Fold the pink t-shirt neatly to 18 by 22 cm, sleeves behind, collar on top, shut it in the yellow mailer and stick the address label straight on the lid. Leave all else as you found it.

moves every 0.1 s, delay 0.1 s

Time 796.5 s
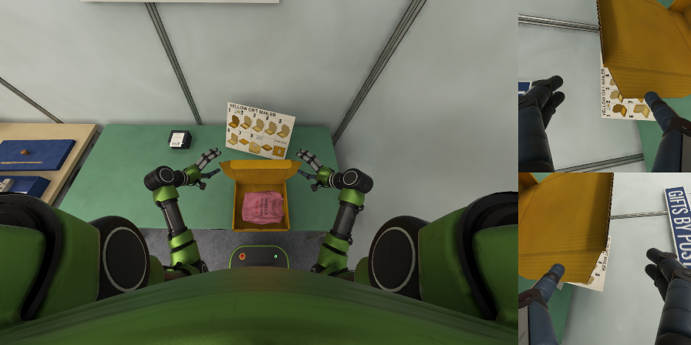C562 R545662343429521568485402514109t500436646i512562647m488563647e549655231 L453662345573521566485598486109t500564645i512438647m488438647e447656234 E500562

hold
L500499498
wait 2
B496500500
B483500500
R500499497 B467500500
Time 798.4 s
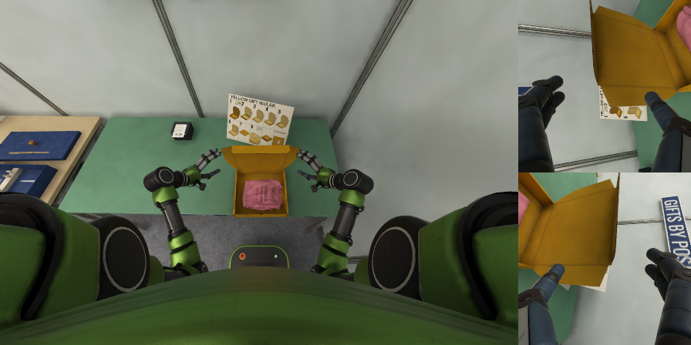C562 R545661343429521568485402514109t500436646i512562647m488563647e549655231 L453661345573521566485598486109t500564645i512438647m488438647e448656235 E500562

hold
hold
hold
hold
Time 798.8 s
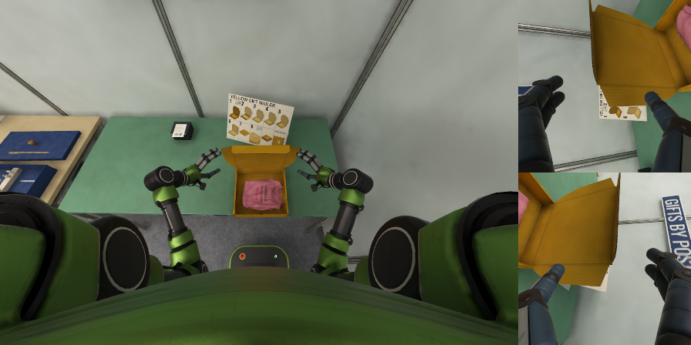C562 R545662343429521568485402514109t500436646i512562647m488563647e549655230 L453662345573521566485598486109t500564645i512438647m488438647e447656233 E500562

hold
R501500499500500501500 L499500499500500499500
R502501503499500502500i500501500 L498501501499500498500t500499501i500499500m500499500
R503503508497501503500t500504500i500498500m500497500 L496503504497499497500t500499500i500500499m500500499
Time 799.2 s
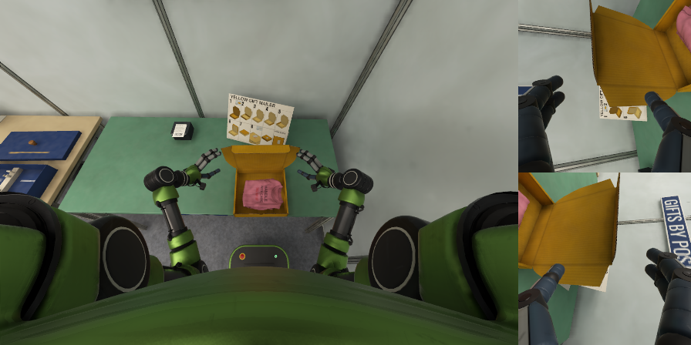C562 R545662343429521568485402514109t500436646i512562647m488563647e549655231 L453662345573521566485598486109t500564645i512438647m488438647e447656234 E500562

R504505511496501505500t500502500m500498500 L495505505496499495500t500498500i500502499m500501499
R506507514495501508500t500505501i500496501m500495501 L493507506495499492500t500495501i500502501m500502501
R508509517493501510500t500501500i500498500m500498500 L491509506493499490500t500498500i500502500m500503500
R510510520492502512500t500503500i500498500m500497500 L490510508492498488500t500495501i500504501m500505501
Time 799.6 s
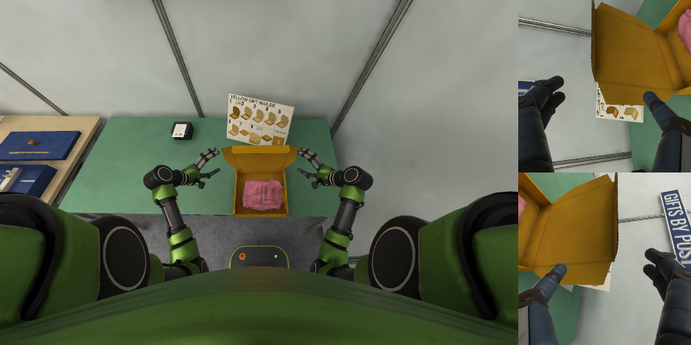C562 R546663347429519568491402518102t500440646i512560647m488559647e551656234 L452663347573519565491598482104t500560646i512439647m488439647e447656236 E500562

R510512523490502514500t500509501i500493501m500493501 L488512510490497486500t500498500i500502500m500502500
R510514525488503516500t500499500i500501500m500500499 L488514512488497484500t500497500i500502500m500502500
R511514525487503518500t500507500i500495500m500494500 L488514513487497482500t500490501i500507501m500507501
R511514523487503519500t500499499i500500499m500500499 L490514513487497482500t500499499i500503499m500503499
